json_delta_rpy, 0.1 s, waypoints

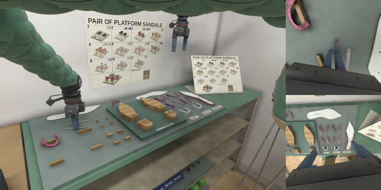R 685 -287 337, 0 0 -100, 0 -100 0, 110. L 808 336 21, 0 0 -100, 80 -60 0, 11. Camera 172 621 441, 61 -70 -37, -74 -67 4

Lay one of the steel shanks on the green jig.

{"right": {"position": {"x": 0.5, "y": 0.1, "z": -0.2}}, "left": {"position": {"x": -1.1, "y": -0.6, "z": 6.2}, "rotation": {"roll": 0.0, "pitch": 0.0, "yaw": 0.2}, "grip": 0.00}}
